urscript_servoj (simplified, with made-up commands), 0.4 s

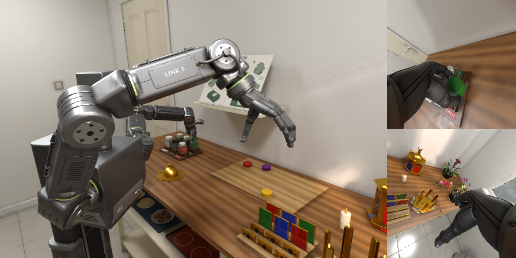R joints 151 15 -130 65 126 -73 36, 567 -108 1299, 0 0 -100, 100 0 0, 81, tips 13 -10 103, 18 89 104, 3 90 105, -11 90 102, -24 88 86. L joints 64 129 -79 96 69 -67 78, 138 747 986, 1 0 -100, 19 -98 1, 41, tips 13 -12 104, 20 -66 105, 5 -65 105, -9 -35 47, -18 -35 43. Torso joints 671. Base. Camera 570 -663 1491, -28 92 -29, 96 28 -5
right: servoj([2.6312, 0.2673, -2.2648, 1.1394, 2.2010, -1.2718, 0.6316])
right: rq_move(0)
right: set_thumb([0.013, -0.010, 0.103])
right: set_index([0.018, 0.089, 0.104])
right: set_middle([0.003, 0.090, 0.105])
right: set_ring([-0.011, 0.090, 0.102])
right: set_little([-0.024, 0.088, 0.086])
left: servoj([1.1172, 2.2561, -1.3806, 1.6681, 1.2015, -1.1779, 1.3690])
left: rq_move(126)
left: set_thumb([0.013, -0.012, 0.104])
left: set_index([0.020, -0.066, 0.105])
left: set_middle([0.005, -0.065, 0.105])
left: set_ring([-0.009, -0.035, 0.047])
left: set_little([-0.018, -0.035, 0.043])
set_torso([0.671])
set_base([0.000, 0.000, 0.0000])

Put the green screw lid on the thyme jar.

right: servoj([2.6319, 0.2686, -2.2647, 1.1381, 2.2015, -1.2735, 0.6295])
left: servoj([1.0295, 2.0538, -1.3519, 1.2025, 1.2483, -1.1941, 1.3392])
left: rq_move(172)
left: set_thumb([0.013, -0.025, 0.102])
left: set_index([0.020, -0.060, 0.104])
left: set_middle([0.006, -0.058, 0.103])
set_base([0.000, 0.000, 0.0003])
